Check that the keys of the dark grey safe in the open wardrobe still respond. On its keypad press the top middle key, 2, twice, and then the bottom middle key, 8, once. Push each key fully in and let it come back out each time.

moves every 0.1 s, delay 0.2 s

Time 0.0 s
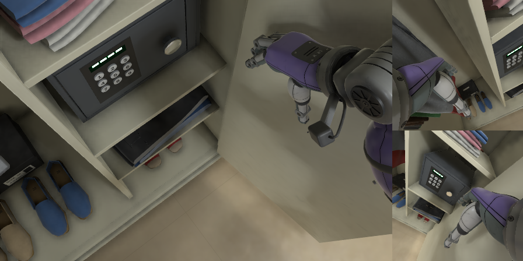C573 R531647310500600500441500581096t515488623i521606624m504606625r487607622e584639243 L421638282500600500559500419096t515512623i521394624m504394625r487393622e395611202

hold
Rt507504501i500503499m500501500
Rt537527501i501509496m500509499r500504499
Rt558557487i503525486m500522495r499513495
Rt551582467i505531479m500539482r497528485
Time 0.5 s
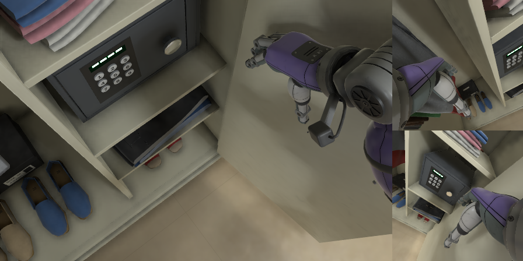C573 R531647310500600500441500581096t516489623i521606624m504606625r487607622e584639243 L421638282500600500559500419096t515512623i521394624m504394625r487393622e395611202

Rt512589453i505530475m500536479r495531480
Rt487563462
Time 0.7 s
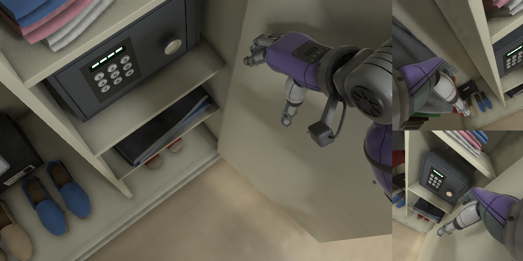C573 R531647310500600500441500581095t537501625i522610622m504612625r487609621e584639243 L421638282500600500559500419096t515512623i521394624m504394625r487393622e395611202

Rt479533480i501504496m501508493r498509492
Rt487510496i501501498m501499501r500503497
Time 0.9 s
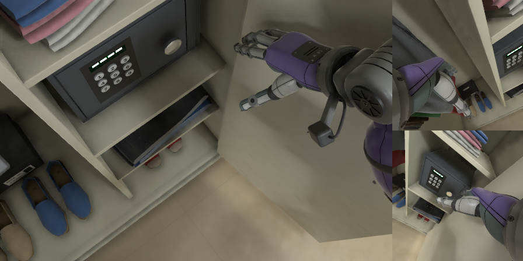C573 R530647310500600500441500581057t580568595i526637605m504644611r485633609e584639243 L421638282500600500559500419096t515512623i521394624m504394625r487393622e395611202

Rt494498506i501492507m500468519r501489509
Rt491489513i502481515m500414514r503445521
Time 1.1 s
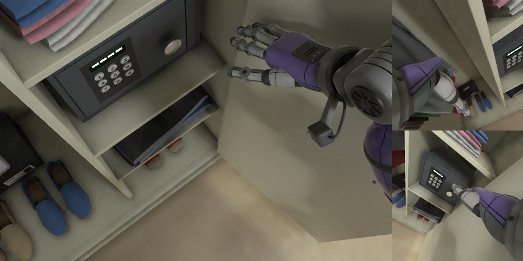C573 R530647310500600500441500581032t563599577i527641600m504651604r483642601e584639243 L421638282500600500559500419096t515512623i521394624m504394625r487393622e395611202

Rt483483516i502477516m501394471r506403496
Rt477482512i502484510m501423444r506411454
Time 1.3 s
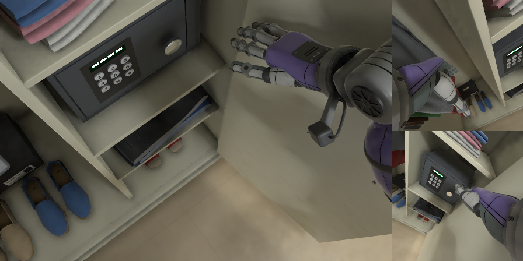C573 R531647310500600500441500581026t559600578i527638603m505644610r483640602e584639243 L421638282500600500559500419096t515512623i521394624m504394625r487393622e395611202

Rt483488506i501492503r503449441
Rt490493502i501498500m500497479
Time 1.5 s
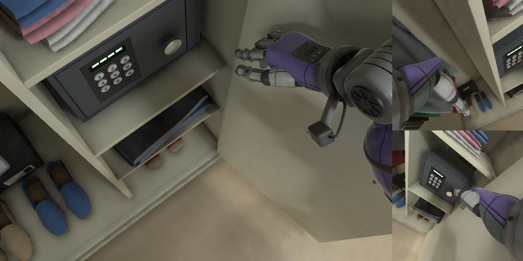C573 R530647310500600500441500581000t551591589i528621617m504569618r487587621e584639243 L421638282500600500559500419096t515512623i521394624m504394625r487393622e395611202

Rt496498501i500499500m500500493r501500488
Rt500498500i500501499m500501495r500501494
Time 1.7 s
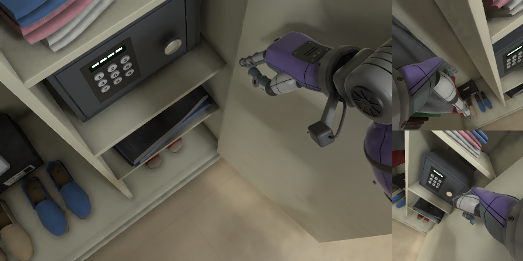C573 R531647310500600500441500581000t536582594i529611622m505539573r489537574e584639243 L421638282500600500559500419096t515512623i521394624m504394625r487393622e395611202

R499503501502499501500t500499500
R498508502506497502500
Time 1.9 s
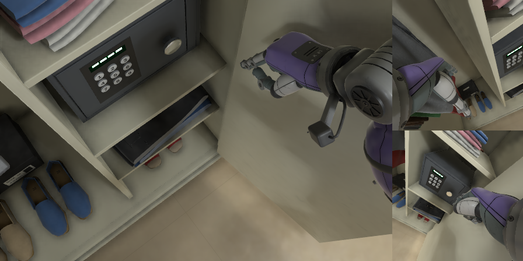C573 R531647310500600500441500581000t533579595i529608623m505539568r490536563e584639243 L421638282500600500559500419096t515512623i521394624m504394625r487393622e395611202

R496514503509495504500
R493519505513494506500
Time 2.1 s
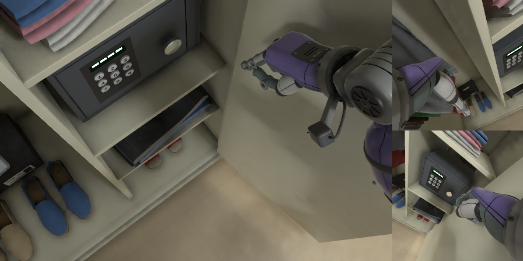C573 R530647310499600501440499580000t533579595i528607624m505540564r490537560e583639242 L421638282500600500559500419096t515512623i521394624m504394625r487393622e395611202

R490521507515493506500
R488523507515493506500
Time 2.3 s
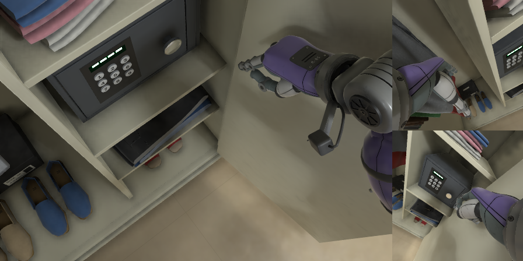C573 R529650311496600507438492578000t533579595i528607624m505540564r490537559e582643238 L421638282500600500559500419096t515512623i521394624m504394625r487393622e395611202

R485525508515493507500
R483526508515492507500
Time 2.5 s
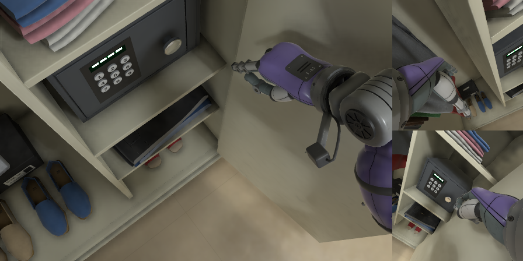C573 R527654313491598518434481573000t533578595i528607624m505540564r490537559e580647232 L421638282500600500559500419096t515512623i521394624m504394625r487393622e395611202

R480526509515492506500
R478525509515493506500
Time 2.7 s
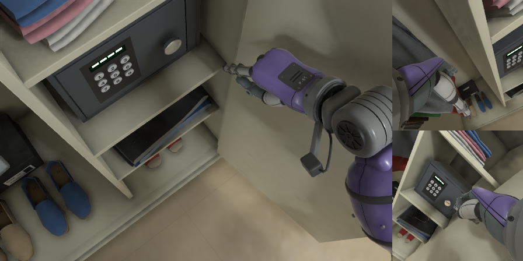C573 R524659315485595528432470567000t533578595i528607624m505540564r490537559e577652227 L421638282500600500559500419096t515512623i521394624m504394625r487393622e395611202

R476526509515493507500e483513489
R474526509515493507500
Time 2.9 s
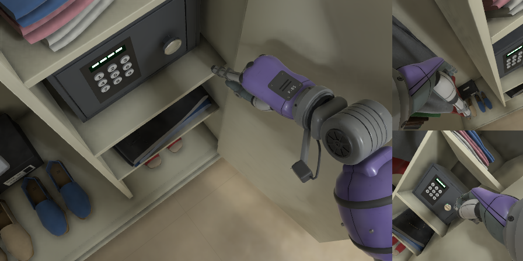C573 R521664317481592535430462561000t533578595i528607624m505540564r490537559e574655223 L421638282500600500559500419096t515512623i521394624m504394625r487393622e395611202

R472525509514493506500
R472525509513494505500
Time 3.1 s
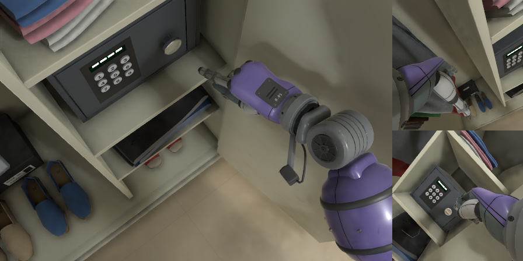C573 R515669319475586544429453552000t533578595i528607624m505540564r490537559e571657221 L421638282500600500559500419096t515512623i521394624m504394625r487393622e395611202

R472524509512494505500
R472522508512494504500
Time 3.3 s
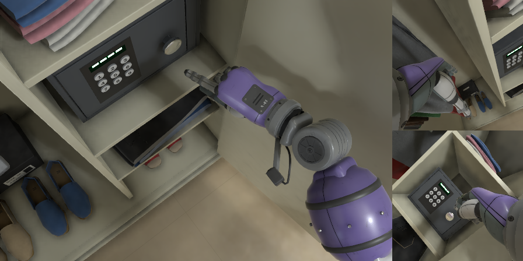C573 R509674322468580551429444543000t533578595i528607624m505540564r490537559e568659221 L421638282500600500559500419096t515512623i521394624m504394625r487393622e395611202

R470522508512494504500
R467523508512494505500
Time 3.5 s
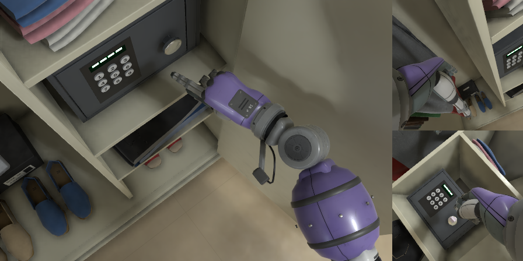C573 R503679324463574557430438535000t533578595i528607624m505540564r490537559e563661222 L421638282500600500559500419096t515512623i521394624m504394625r487393622e395611202

R467521507511495504500
R468519506510495504500
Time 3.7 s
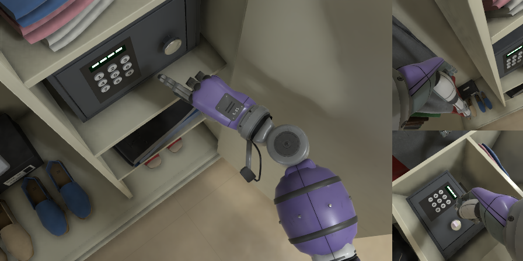C573 R495685327457565562431432524000t533578595i528607624m505540564r490537559e555664223 L421638282500600500559500419096t515512623i521394624m504394625r487393622e395611202

R474515504508496503500
R481511503506497502500
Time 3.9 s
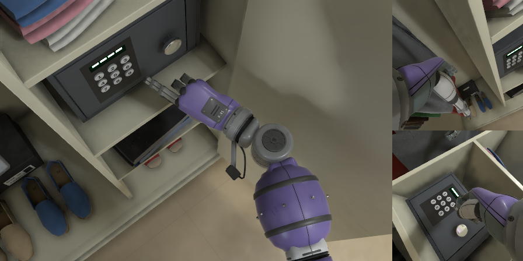C573 R487689328452558565433428515000t533578595i528607624m505540564r490537559e545666225 L421638282500600500559500419096t515512623i521394624m504394625r487393622e395611202

R488507501504499501500
R494503501
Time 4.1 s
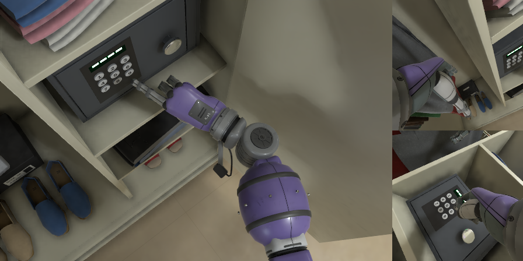C573 R481692329448553567435425508000t533578595i528607624m505540564r490537559e537667228 L421638282500600500559500419096t515512623i521394624m504394625r487393622e395611202

hold
hold
